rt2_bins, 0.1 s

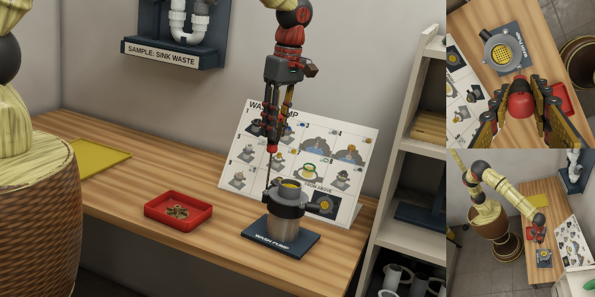R 467 -462 301, -1 1 -100, -88 48 1, 30. Base. Camera -635 -738 666, 88 32 -36, 38 -92 11

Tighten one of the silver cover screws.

0 127 127 128 128 128 172 214 128 128 128
